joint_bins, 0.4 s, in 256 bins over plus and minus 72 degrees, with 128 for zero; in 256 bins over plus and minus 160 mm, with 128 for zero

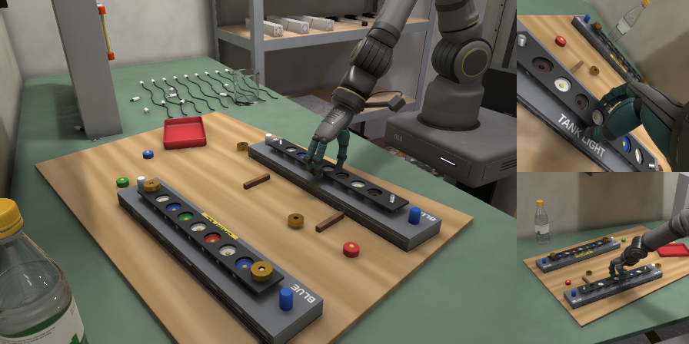R joints 16 18 31 119 -50 13 48, 503 104 57, 0 0 -100, 99 15 0, 42, tips 13 11 105, 18 66 105, 3 66 106. Torso joints 462. Base. Camera 912 654 411, -38 -80 -47, -90 44 -3

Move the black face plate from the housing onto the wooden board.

128 128 128 128 128 128 128 75 129 139 125 127 121 126 128 125 126 128 128 128 128
